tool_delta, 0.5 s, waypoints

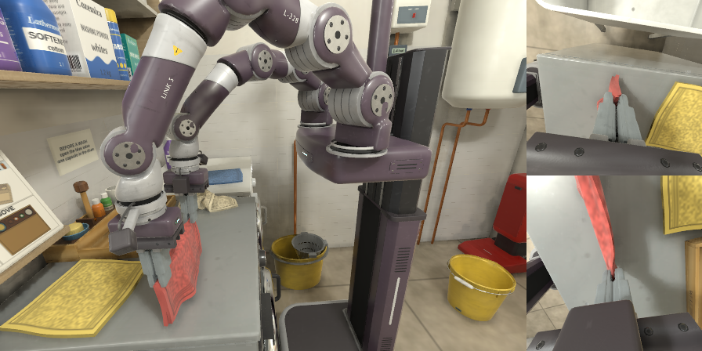R -198 293 526, -3 100 -8, -100 -3 3, 4. L -192 294 324, 0 100 0, -100 0 0, 6. Base. Camera 416, -1 34 94, 100 4 0

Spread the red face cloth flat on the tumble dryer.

R498492519503496500496 L502493518500500500498 B500500500
